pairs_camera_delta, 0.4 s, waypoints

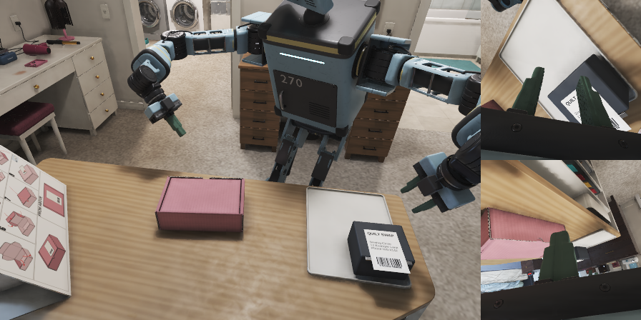R -195 -92 1021, 58 81 13, 60 -53 60, 0. L 402 91 720, -15 47 87, 30 86 -42, 40. Base. Camera 669, 1 -80 -59

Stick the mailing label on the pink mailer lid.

R: position x=+0 y=+1 z=+0 rotation rx=+0.1 ry=+0.0 rz=+0.0 | L: position x=+0 y=+0 z=+0 | base forward=-24 left=+72 turn_left=-6.8
